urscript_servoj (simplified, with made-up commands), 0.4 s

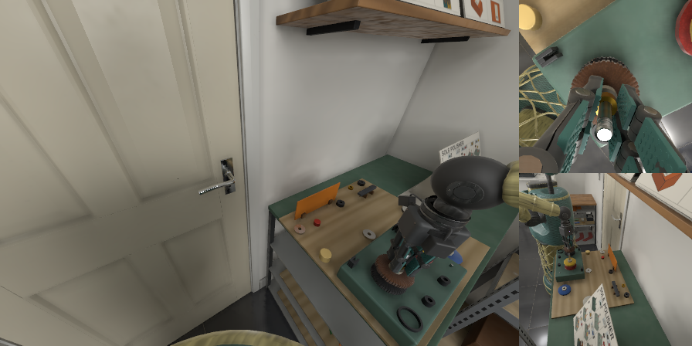R joints 146 39 49 133 -57 -65 56, 496 -116 163, 0 0 -100, 26 -97 0, 18. Torso joints 494. Camera 125 47 562, 70 45 -56, 54 -84 0
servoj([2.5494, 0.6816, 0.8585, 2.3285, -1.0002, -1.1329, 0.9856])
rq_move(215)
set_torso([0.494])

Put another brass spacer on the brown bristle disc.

servoj([2.5397, 0.6783, 0.8521, 2.3343, -1.0159, -1.1181, 0.9918])
rq_move(255)
